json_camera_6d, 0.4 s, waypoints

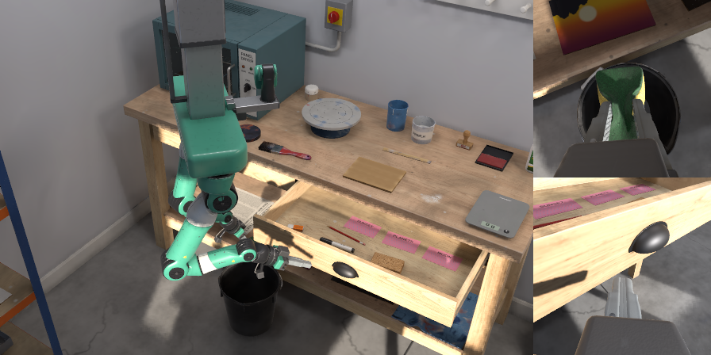R 142 301 2199, 86 25 45, 24 57 -78, 0. L -83 281 2722, 38 54 75, 62 45 -64, 25. Base. Camera 2316, -1 -81 -59
{"right": {"position": [0.142, 0.301, 2.199], "rotation": [0.456, -0.779, -0.430, 0.242, 0.573, -0.783], "gripper": 0.000}, "left": {"position": [-0.083, 0.281, 2.722], "rotation": [0.682, -0.714, 0.162, 0.624, 0.452, -0.637], "gripper": 0.025}, "base": [0.000, 0.000, 0.000]}

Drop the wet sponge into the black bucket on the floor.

{"right": {"position": [0.142, 0.302, 2.199], "rotation": [0.455, -0.780, -0.430, 0.242, 0.573, -0.783], "gripper": 0.000}, "left": {"position": [-0.083, 0.347, 2.769], "rotation": [0.765, -0.528, 0.369, 0.622, 0.458, -0.635], "gripper": 0.021}, "base": [0.000, 0.000, 0.000]}
